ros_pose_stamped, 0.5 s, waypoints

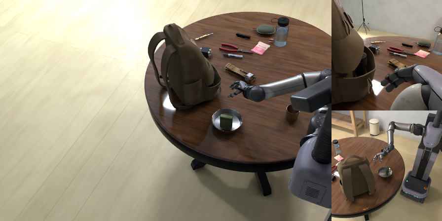R 509 -416 920, 70 10 -70, 15 -99 0, 44, tips 13 11 104, 20 68 105, 5 68 105, -9 34 55. Camera 96 790 2268, 37 -55 -75, -89 -45 -11
pose: {position: {x: 0.5085, y: -0.4165, z: 0.9200}, orientation: {x: -0.920, y: -0.068, z: -0.384, w: 0.027}}
gripper: {position: 0.0439}
thumb: {thumb_x: 0.0129, thumb_y: 0.0112, thumb_z: 0.1041}
index: {index_x: 0.0202, index_y: 0.0677, index_z: 0.1052}
middle: {middle_x: 0.0053, middle_y: 0.0677, middle_z: 0.1052}
ring: {ring_x: -0.0086, ring_y: 0.0338, ring_z: 0.0550}

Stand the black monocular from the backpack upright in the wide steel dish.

pose: {position: {x: 0.5827, y: -0.5234, z: 0.9265}, orientation: {x: -0.865, y: -0.060, z: -0.498, w: 0.035}}
thumb: {thumb_x: 0.0129, thumb_y: 0.0113, thumb_z: 0.1041}
index: {index_x: 0.0202, index_y: 0.0678, index_z: 0.1052}
ring: {ring_x: -0.0086, ring_y: 0.0339, ring_z: 0.0549}
